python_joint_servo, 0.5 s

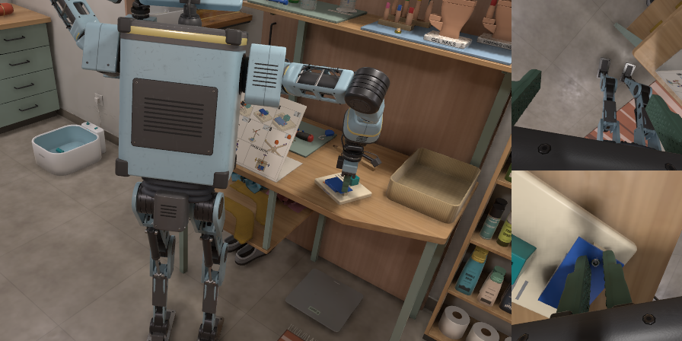R joints 83 130 -120 124 -107 43 97, 48 -562 52, 0 -1 -100, -99 16 0, 15. L joints -13 135 39 119 -54 74 -130, 380 262 358, 0 0 -100, 0 -100 0, 110. Torso joints 486. Base. Camera -1281 -305 900, 85 4 -53, 10 -99 8
right.servo_j([1.441, 2.277, -2.086, 2.172, -1.868, 0.758, 1.685])
right.gripper.move(0.015)
left.servo_j([-0.221, 2.357, 0.674, 2.081, -0.948, 1.283, -2.276])
left.gripper.move(0.110)
torso.move(0.486)
base.move(0.000, 0.000, 0.000)

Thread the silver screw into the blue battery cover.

right.servo_j([1.238, 2.209, -2.012, 2.169, -1.859, 0.615, 0.601])
left.servo_j([-0.218, 2.356, 0.675, 2.083, -0.947, 1.285, -2.275])
base.move(0.000, 0.000, 0.001)
